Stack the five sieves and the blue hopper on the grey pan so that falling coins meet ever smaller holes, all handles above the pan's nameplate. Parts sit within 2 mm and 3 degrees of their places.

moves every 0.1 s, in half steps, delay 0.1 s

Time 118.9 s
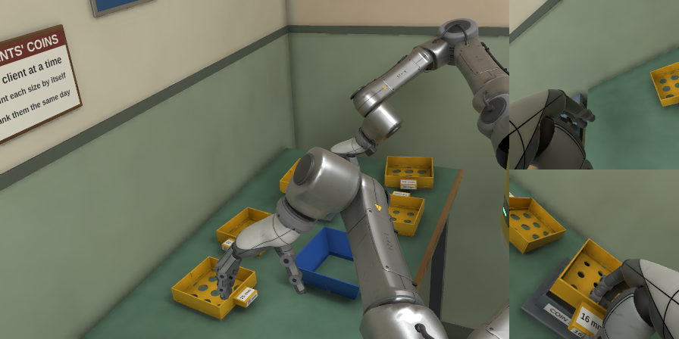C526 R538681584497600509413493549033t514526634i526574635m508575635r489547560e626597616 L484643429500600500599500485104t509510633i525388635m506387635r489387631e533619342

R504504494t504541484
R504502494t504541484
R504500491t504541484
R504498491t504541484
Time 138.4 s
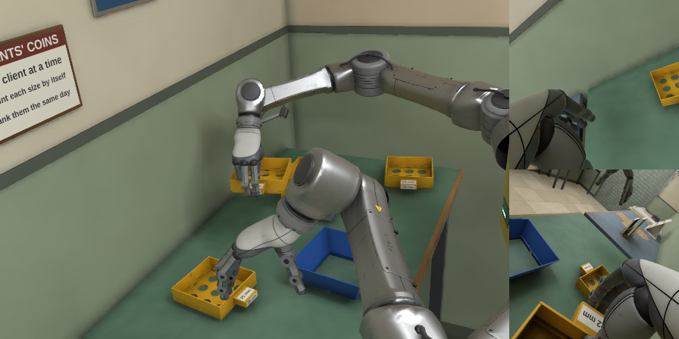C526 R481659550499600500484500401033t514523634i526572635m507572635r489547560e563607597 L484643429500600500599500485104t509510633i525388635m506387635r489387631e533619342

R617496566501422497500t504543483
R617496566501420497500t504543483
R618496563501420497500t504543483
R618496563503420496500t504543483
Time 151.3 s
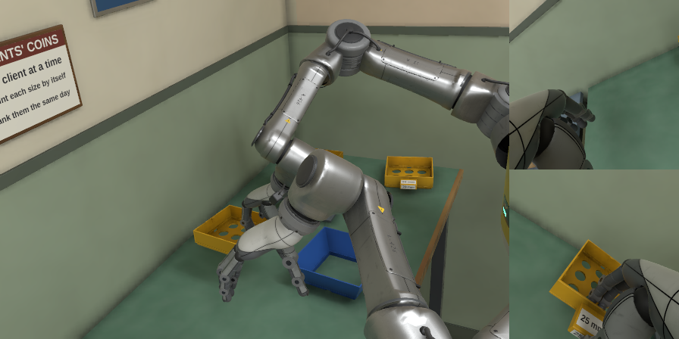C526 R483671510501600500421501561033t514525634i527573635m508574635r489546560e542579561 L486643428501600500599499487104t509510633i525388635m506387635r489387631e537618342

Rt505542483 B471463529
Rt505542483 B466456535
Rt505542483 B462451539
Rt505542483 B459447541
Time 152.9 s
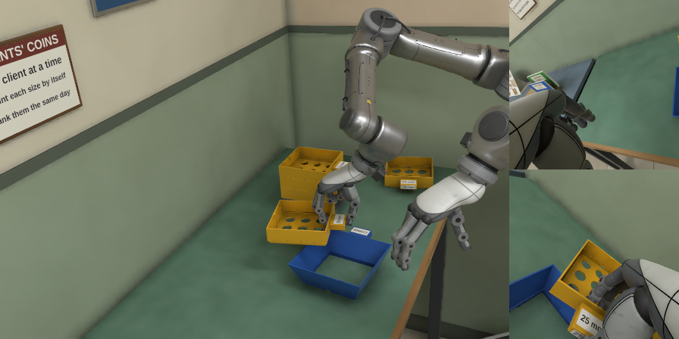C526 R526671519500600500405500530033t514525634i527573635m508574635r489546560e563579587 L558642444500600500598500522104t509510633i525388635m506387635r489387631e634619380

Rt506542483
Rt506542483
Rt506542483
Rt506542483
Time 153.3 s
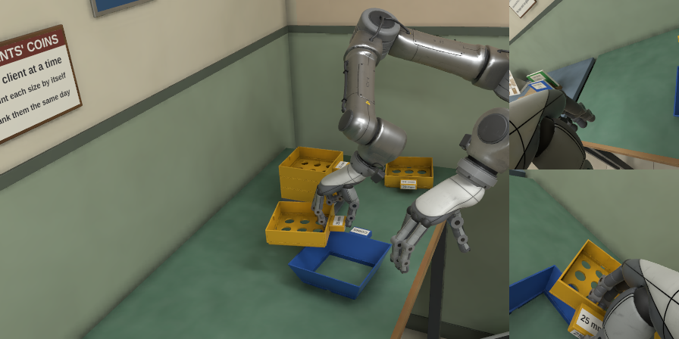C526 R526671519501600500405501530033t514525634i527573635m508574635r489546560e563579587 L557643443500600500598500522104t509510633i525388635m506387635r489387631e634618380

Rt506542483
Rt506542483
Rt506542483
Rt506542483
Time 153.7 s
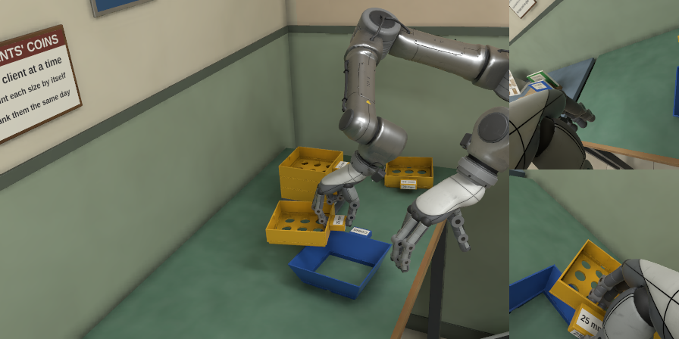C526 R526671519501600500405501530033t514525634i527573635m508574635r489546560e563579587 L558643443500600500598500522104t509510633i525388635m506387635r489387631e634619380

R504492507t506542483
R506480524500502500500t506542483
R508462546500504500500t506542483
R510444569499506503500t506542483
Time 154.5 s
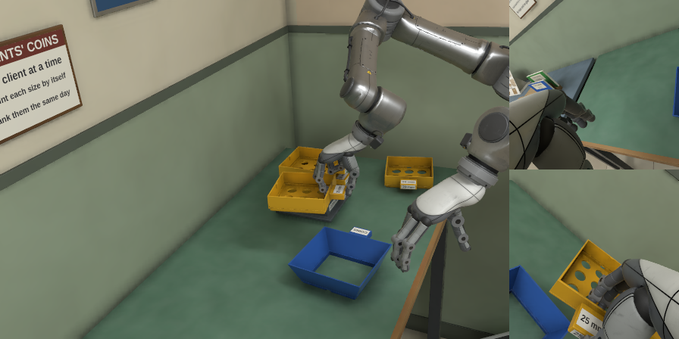C526 R529657536500600499406500535033t514525634i527573635m508574636r489546560e571571606 L558643443500600500598500522104t509510633i525388635m506387635r489387631e634618380

R519476616502510499500t507542483e551492595
R519490625502510499500t507542483e556502601
R522494626500510500500t507542483e562510599
R520496618502510499500t507542483
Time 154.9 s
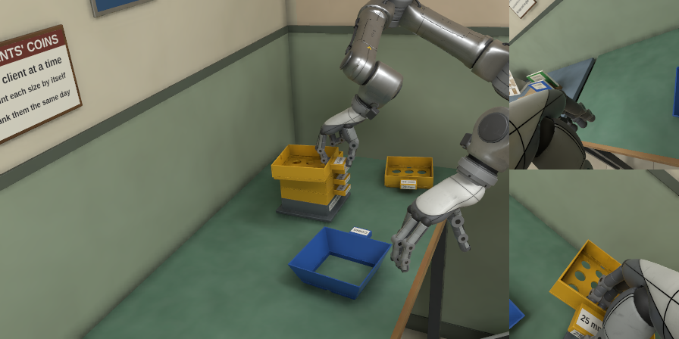C526 R533650560500600499409500541033t514525634i527573635m508574636r489546560e583568627 L558643443500600500598500522104t509510633i525388635m506387635r489387631e634619380

R517496599502508499500t507542483
R513496574502506499500t507542483
R509498549503506501500t507542483
R506498524t507542483
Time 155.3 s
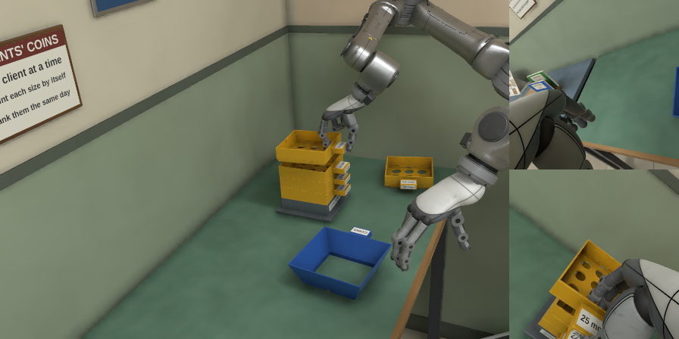C526 R537650581500600499411501546033t514525634i527573635m508574636r489546560e596572644 L558643444500600500598500522104t509510633i525388635m506387635r489387631e634619380

Rt507542483
R502496499t507542483
Rt507542483
Rt507542483
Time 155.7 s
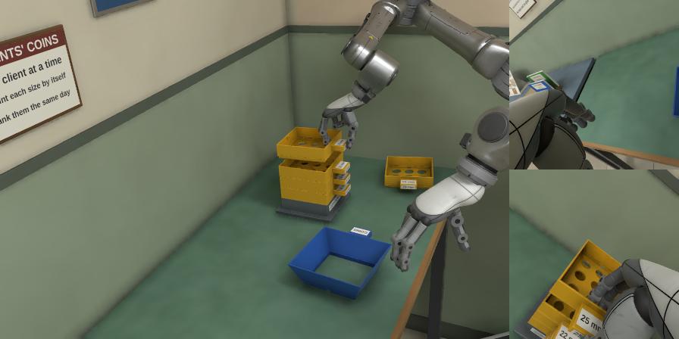C526 R537650584500600500412500547033t514525634i527573635m508574636r489546560e597573646 L558643444500600500598500522104t509510633i525388635m506387635r489387631e634619380

hold
R504496498
hold
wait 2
R503508501505500502500
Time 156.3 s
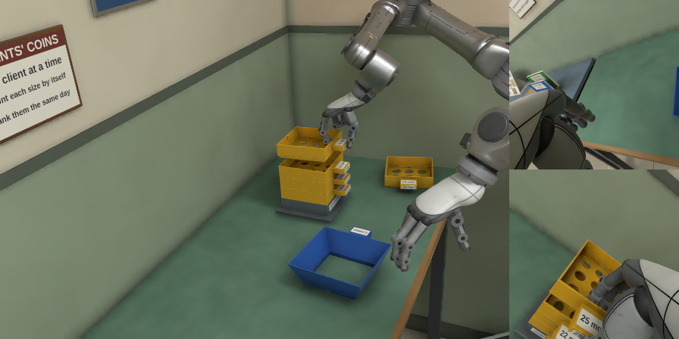C526 R537650584500600500412500547033t514525634i527573635m508574636r489546560e597572646 L558643444500600500598500522104t509510633i525388635m506387635r489387631e634619380

R503516501512502505500
R504522498514504506500
R504520498513504507500
R503518501509502504500
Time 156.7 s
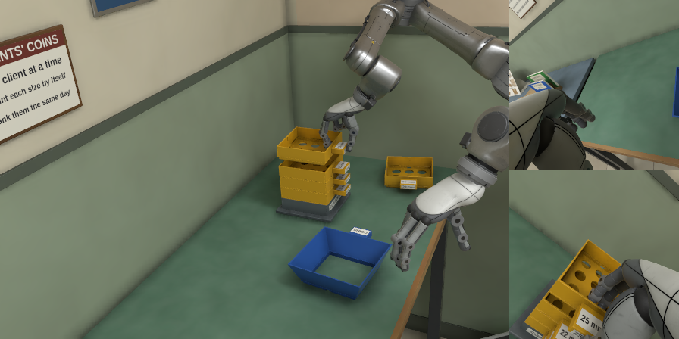C526 R537653584498600506413495549033t514525634i527573635m508574636r489546560e594572643 L558643444500600500598500522104t509510633i525388635m506387635r489387631e634619380

R503512501
R504508498
R504506495
R504502495
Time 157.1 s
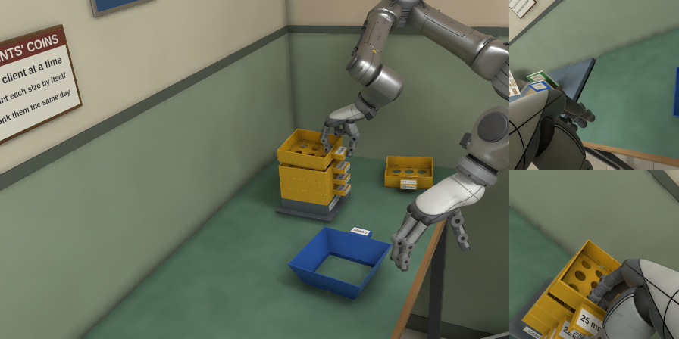C526 R537656584497599510413492549033t514525634i527573635m508574636r489546560e591573640 L558643444500600500598500522104t509510633i525388635m506387635r489387631e634619380

R504500494
R504500494
R504500494
R504500498496500500500
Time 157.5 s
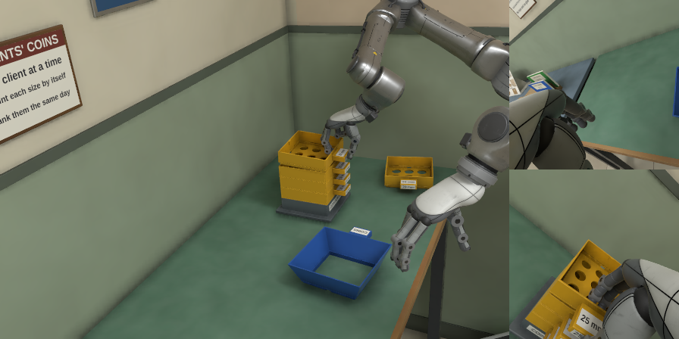C526 R538657583497599510413492549033t514525634i527573635m508574636r489546560e590573639 L558643444500600500598500522104t509510633i525388635m506387635r489387631e634619380

R503502501492500497500
R502502504492498497500
R502502504492498497500
R500502504493500499500
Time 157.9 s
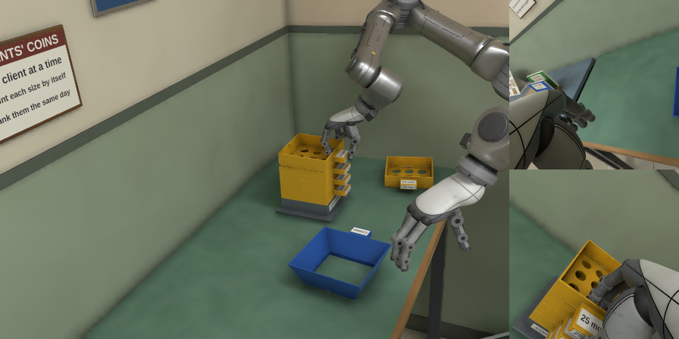C526 R538658583498600506413495549033t514525634i527573635m508574636r489546560e591574641 L558643444500600500598500522104t509510633i525388635m506387635r489387631e634619380

R501500506495500498500
hold
R502496504
hold
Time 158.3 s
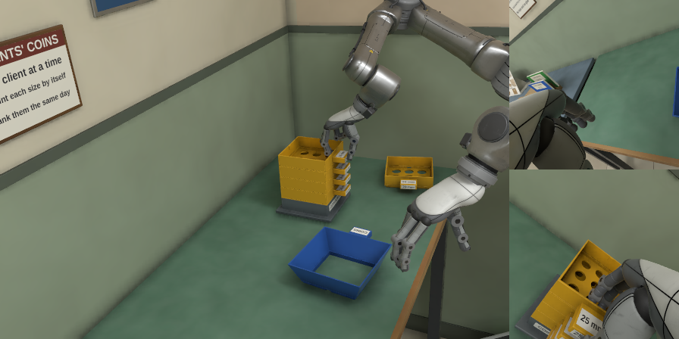C526 R538659583499600502413499549033t514525634i527573635m508574636r489546560e593575644 L558643444500600500598500522104t509510633i525388635m506387635r489387631e634619380

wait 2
R503498501t504523494i498489497m498488496
Rt500499500i500499500m500499500
Ri500501500m500501500
hold
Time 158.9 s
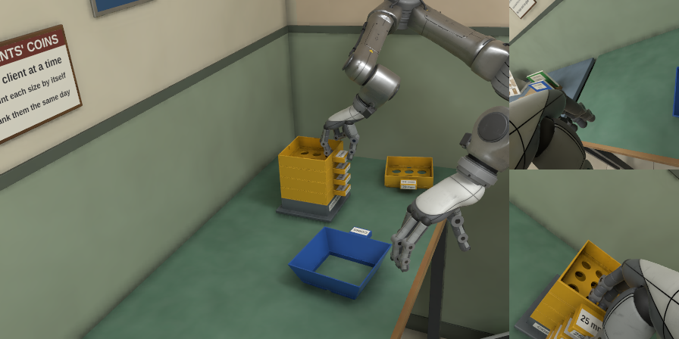C526 R538659584499600502413498549036t514523634i527574636m508574636r489546560e593575644 L558643444500600500598500522104t509510633i525388635m506387635r489387631e634619380

Rt500501500i500501500m500501500
Rt500500499i500501500m500501500
Rt500497500i500505500m500505500
Rt499495500i499507500m500507500r500498505
Rt499497500i499505500m499505499r500497507
Rt500499500r500497507
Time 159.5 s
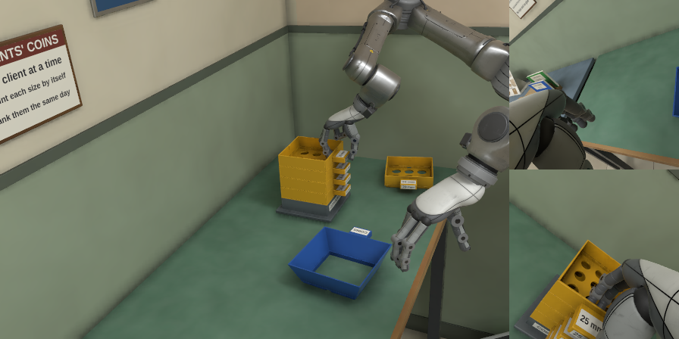C526 R538659584499600502413498549044t513519634i527579636m508580636r489546561e593575644 L558643444500600500598500522104t509510633i525388635m506387635r489387631e634619380

R502486499t500499500i500502500m499502500r500499506
R503462501497500499500t500498500i500504500m500503500r500500504e513486503
R504448503497504499500m500503500
R508448503497508499500r500500502
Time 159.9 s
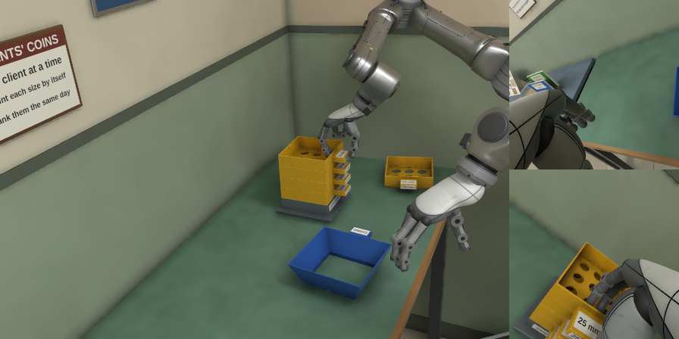C526 R538655584499600502413499549050t513517634i526583636m507584635r489543570e594573644 L557643444500600500598500522104t509510633i525388635m506387635r489387631e634619380

R519462506497520499500r500500501
R532476510499538498500
R550488519499560498500
R571498524500578500500e481486472
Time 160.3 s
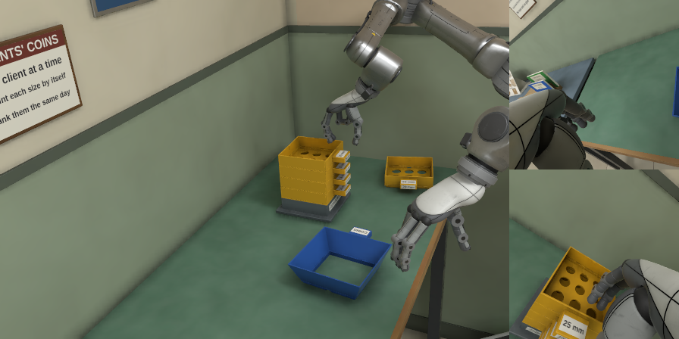C526 R541647585500600499421500562053t513516634i526585636m507585635r489543571e597571645 L558643444500600500598500522104t509510633i525388635m506387635r489387631e634619380

R583514530502584499500e479492472
R584536529502580499500e475504477
R585562531501574497500
R589582533503568496500
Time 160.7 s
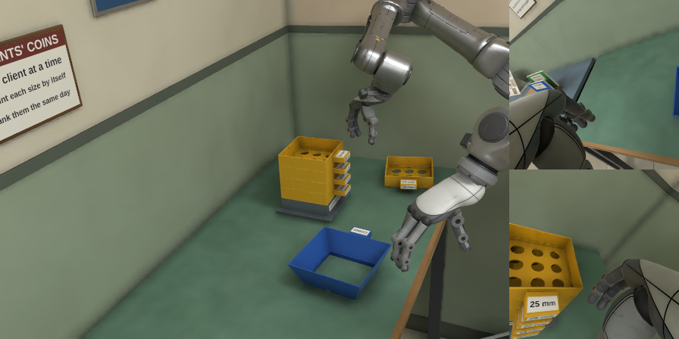C526 R556650590499600499466501594053t513516634i526585636m507585635r489543571e594570641 L558643443500600500598500522104t509510633i525388635m506387635r489387631e634619380

R592590534503560496500
R594592535501552497500
R591584532499542498500e486540507
R583576531499532498500
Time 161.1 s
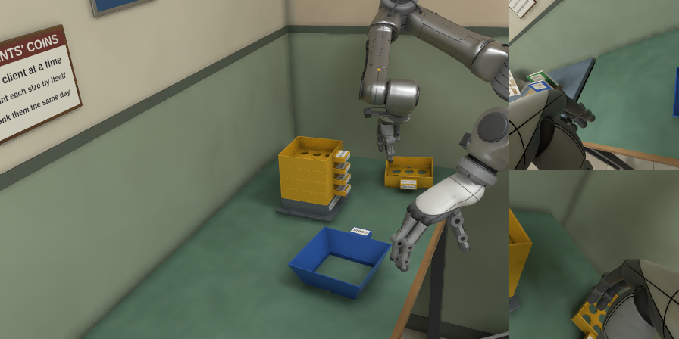C526 R575668596499600500509500600053t513516634i526585636m507585635r489543571e589578642 L557643444500600500598500522104t509510633i525388635m506387635r489387631e634619380

R568560524501522497500
R552544518501512497500
R531526511499506498500
R516510505
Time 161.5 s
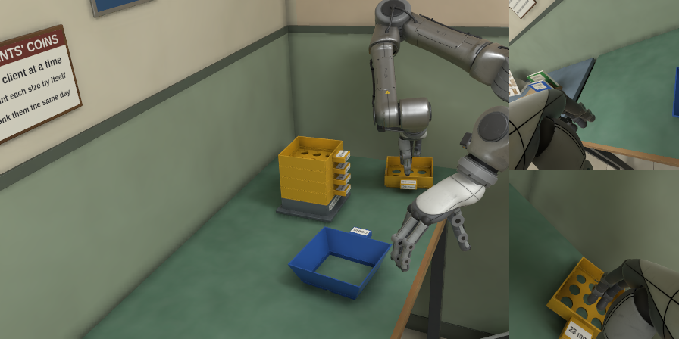C526 R589681601500600500526500597053t513516634i526585636m507585635r489543571e587584644 L558643444500600500598500522104t509510633i525388635m506387635r489387631e634619380

hold
hold
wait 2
R500500500
hold
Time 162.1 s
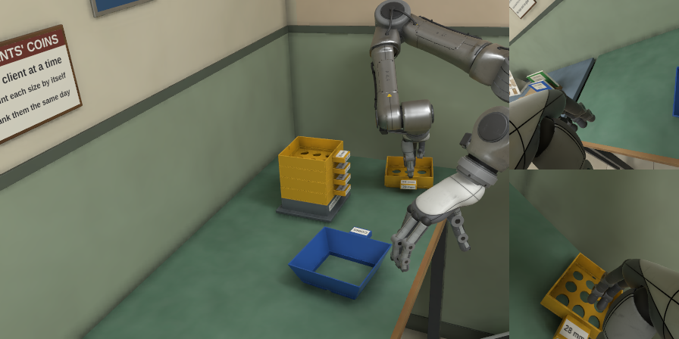C526 R590683602500600499527500596053t513516634i526585636m507585635r489543571e588585644 L558643444500600500598500522104t509510633i525388635m506387635r489387631e634619380

hold
hold
R502516499
R502532499
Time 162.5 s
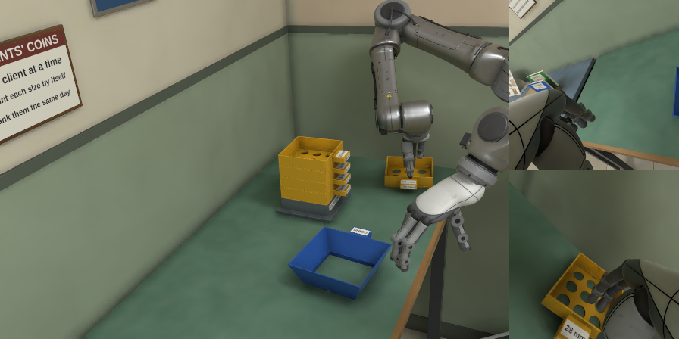C526 R590683602500600499527500596053t513516634i526585636m507585635r489543571e588585644 L558643444500600500598500522104t509510633i525388635m506387635r489387631e634619380

R503544501
R503544501
R503536501e478518480
R502524499
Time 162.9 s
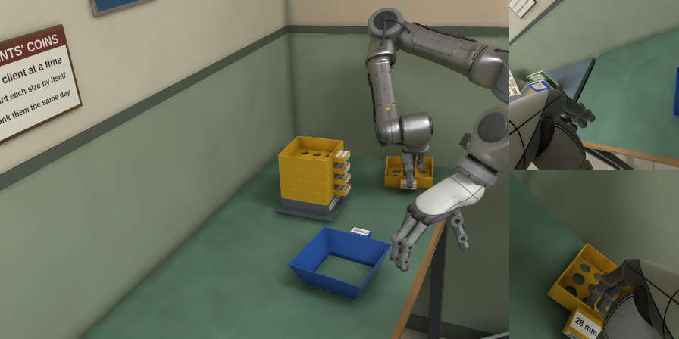C526 R590692602501600500527500596053t513516634i526585636m507585635r489543571e583590642 L557643444500600500598500522104t509510633i525388635m506387635r489387631e634619380

R502512499
hold
hold
hold
Rt501504500i500496500m500497500
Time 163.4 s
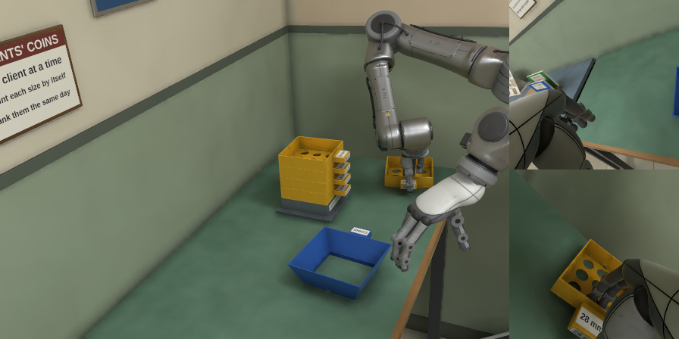C526 R590695602500600500527500596053t513516634i526585636m507585635r489543571e581592640 L558643444500600500598500522104t509510633i525388635m506387635r489387631e634619380

Rt501505500i500495500m500495500
Ri500495500
Rt501504500i500494500m500495500
Ri500494500m500495500
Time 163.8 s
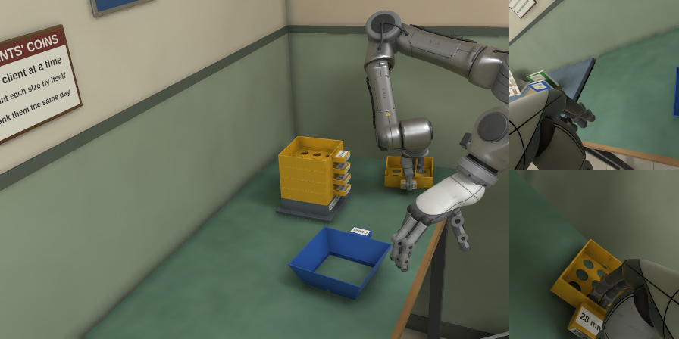C526 R590695602500600499527500596044t514521634i526580636m507581635r489543571e581592640 L558643444500600500598500522104t509510633i525388635m506387635r489387631e634619380

Rt500503500i500494500m500495500
Rt500503501i500494500m500495500
Rt500499500i500499499m500495500
Rt500506499i499495499m500497499
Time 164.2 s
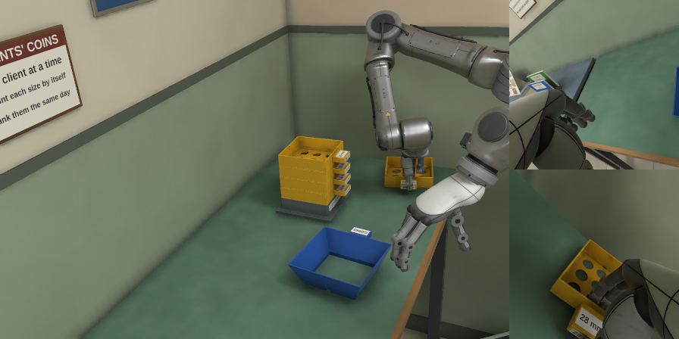C526 R590695602500600499527500596037t514522634i526575636m507575635r489543571e581592640 L558643444500600500598500522104t509510633i525388635m506387635r489387631e634619380

Rt502524494i498488497m499491496r500501498
Rt504539487i497481495m499484493r500500497
Rt505543483i497479493m499481492r500500497
R502486499t505543483i497477492m499480492r500500497
R500468500t505542483r500500497
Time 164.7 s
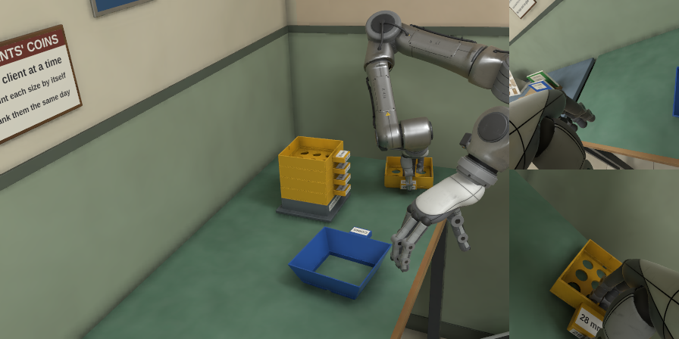C526 R590695602500600499527500596033t514525634i525573635m507574635r489544569e581592640 L558643444500600500598500522104t509510633i525388635m506387635r489387631e634619380

R493444495500494500500t504542483r500500497
R482424487501484502500t504542483r500501497
R470408477501474502500t504542483i498476492r500501497
R460396474502466499500t504542483r500501497
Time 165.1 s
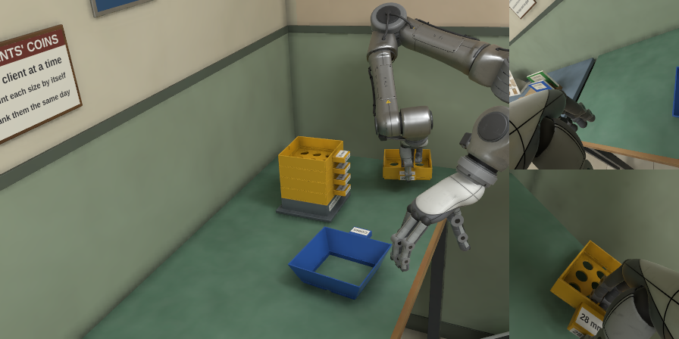C526 R588685601500600499522501598033t514525634i525574635m507574635r489544565e585586642 L558643444500600500598500522104t509510633i525388635m506387635r489387631e634619380

R454388472502462499500t504542483r500501497e529440496
R451386471501462502500t504542483m499479491e532442497
R451388471501460502500t504542483r500501498e531450500
R451390474501458502500t504542483r500501499e532460501
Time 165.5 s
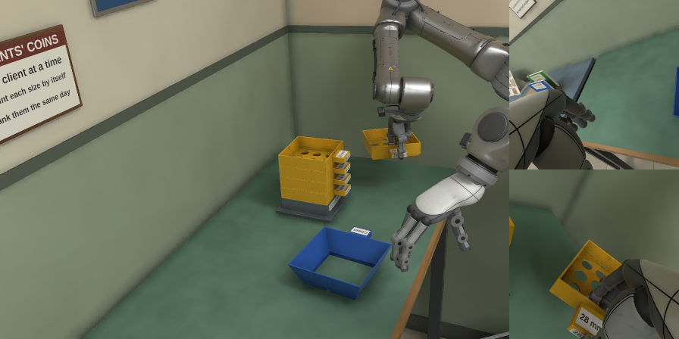C526 R579662595500600499496501600033t514525634i526573636m507574635r489545561e592574643 L558643444500600500598500522104t509510633i525388635m506387635r489387631e634619380

R447406475501456502500t504542483e525468501
R443436475501454502500t504542483e514480497
R426464473501444502500t504542483
R403484469501428502500t504542483
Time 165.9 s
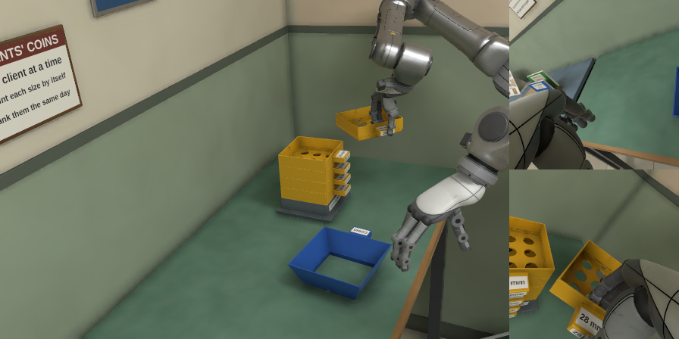C526 R568644590501600499466501594033t514525634i526573636m507574635r489546560e598567644 L558643444500600500598500522104t509510633i525388635m506387635r489387631e634619380

R393492471501422502500t504542483
R397494479499426503500t504542483
R417496486499440503500t503542483e506512512
R438496493498458505500t503542483e505508509
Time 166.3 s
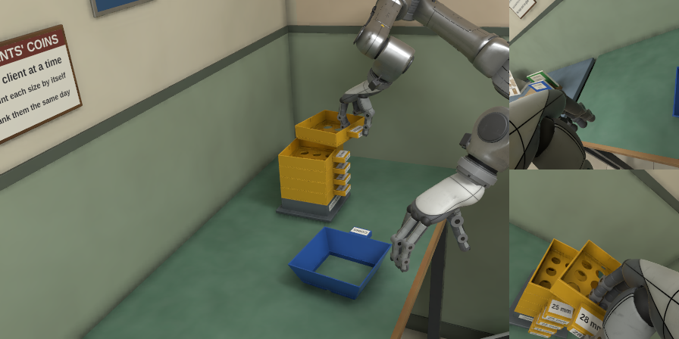C526 R547642584502600500424501565033t514525634i526573636m507574635r489546560e599570645 L557643444500600500598500522104t509510633i525388635m506387635r489387631e634619380

R462496497498474505500t503542483
R483498497t503542483
Rt503542483
R502498499t503542483
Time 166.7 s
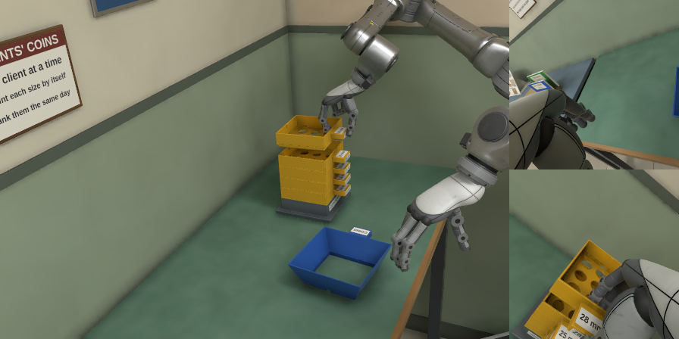C526 R537641584501600500412501547033t514525634i526573636m507574635r489546560e600571647 L558643444500600500598500522104t509510633i525388635m506387635r489387631e634619380

Rt503542483
Rt503542483
R502498499501500502500t503542483
R504508500506500504500t503542483
R504516500510500506500t503542483
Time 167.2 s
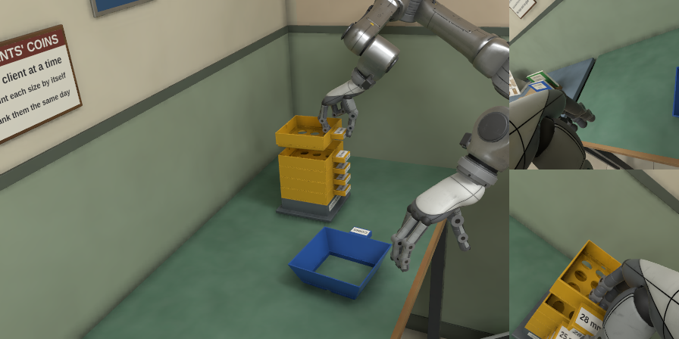C526 R537642584500600500412500547033t514525634i526573636m507574635r489546560e600571647 L558643444500600500598500522104t509510633i525388635m506387635r489387631e634619380

R504520500513500507500t503542483
R507520501512500505500t503542483
R504516500509500504500t503542483
R504512500t503542483
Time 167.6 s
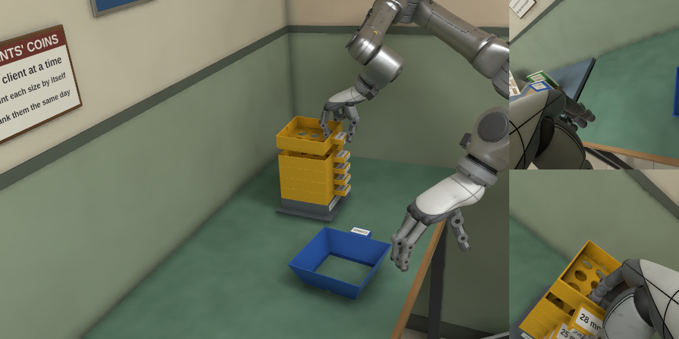C526 R538646584497600507412494547033t514525634i526573636m507574635r489546560e597571644 L558643444500600500598500522104t509510633i525388635m506387635r489387631e634619380

R504508498t503542483
R504506498500500500500t503542483
R504502495t503542483
R504500494t503542483i497477492
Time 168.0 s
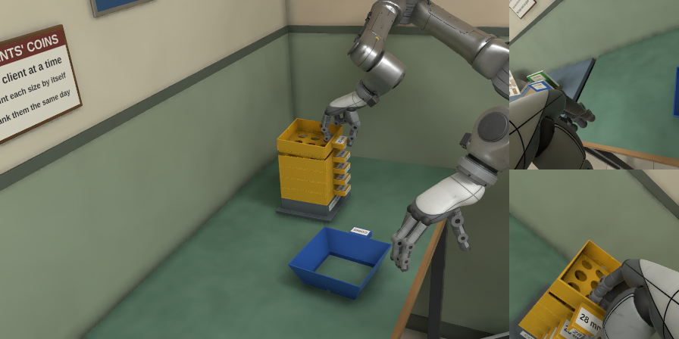C526 R538648584496599509412492547033t514525634i526573636m507574635r489546560e595571643 L558643444500600500598500522104t509510633i525388635m506387635r489387631e634619380

R505500493t502542483
R504500494t502542483
R504500498497500499500t502542483
R503500501493500499500t502542483
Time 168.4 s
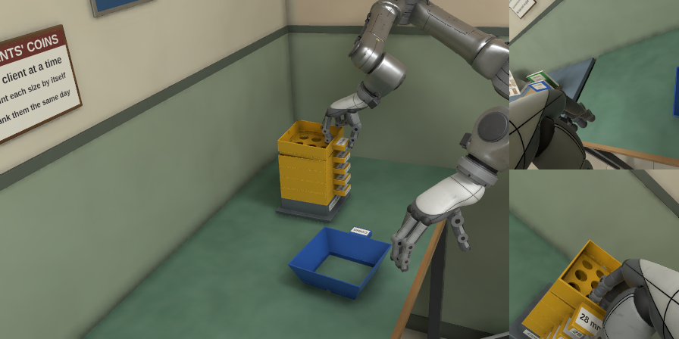C526 R538649583496599509412492547033t514525634i526574636m507574635r489546560e594571642 L558643444500600500598500522104t509510633i525388635m506387635r489387631e634619380

R502502504490500498500t502542483
R502502504492498497500t502542483
R500502504494500496500t502542483
R500502504495500498500t502542483
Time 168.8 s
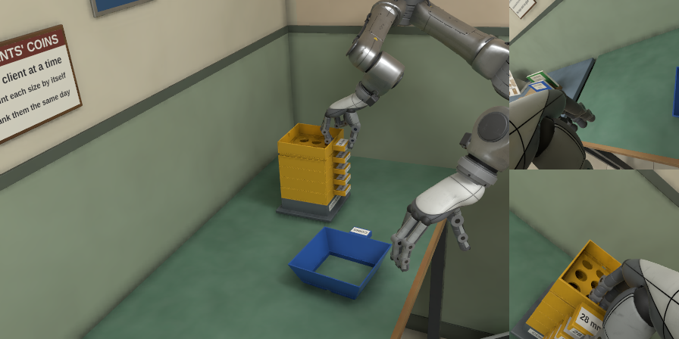C526 R538650583497600504412496547033t514525634i526574636m507574635r489546560e596572645 L558643444500600500598500522104t509510633i525388635m506387635r489387631e634619380

R500500504t502542483
R500496504498500501500t502542483
Rt502542483
Rt502542483
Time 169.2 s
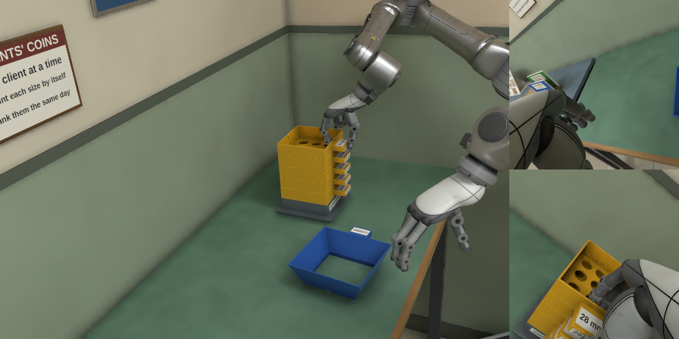C526 R538650584499600501412498548033t514525634i526573636m507574635r489546560e597573646 L558643444500600500598500522104t509510633i525388635m506387635r489387631e634619380

Rt502542483
Rt502542483
R503498501t501532489i498482495m499484494
Rt500511498i499494499m500494499
Rt500499500i500501500m500501500
hold
Ri500501500
Rt500500499i500501500m500501500
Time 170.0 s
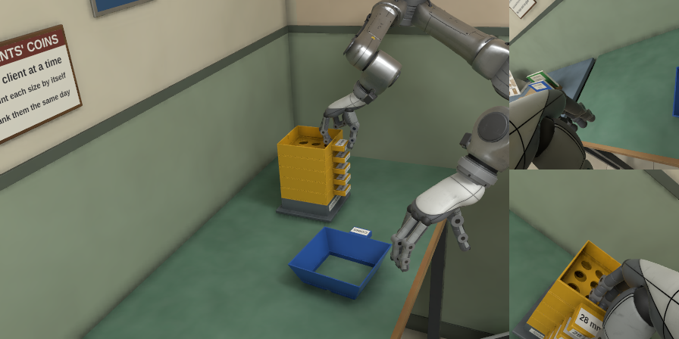C526 R538650584498600501412498548037t514522634i526575636m507576636r489546560e597573646 L558643444500600500598500522104t509510633i525388635m506387635r489387631e634619380

Rt500498500i500503500m500503500
Rt499495500i500506500m500507500r500499503
Rr500499506
Rt500498500m500503499r500499507
R503494501t500501500r500499506
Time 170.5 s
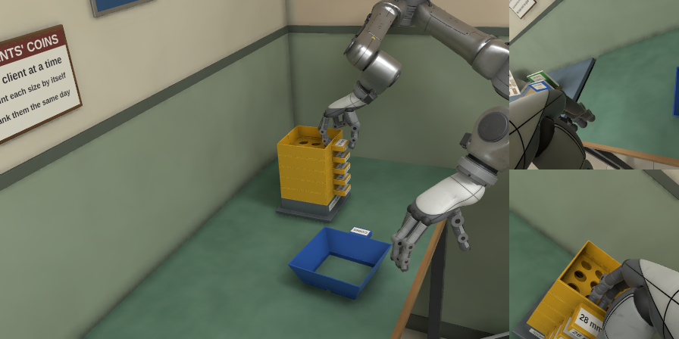C526 R538650584498600501412498548047t513518634i526581636m507582636r489545563e597573646 L558643444500600500598500522104t509510633i525388635m506387635r489387631e634619380

R503474501499500498500t500498500i499504499m500503500r500499505
R502454499t499496500i499506499m500506500r500499504
R502448495499502498500e506484495
R503454485499504498500i500503500m500503500e499478485
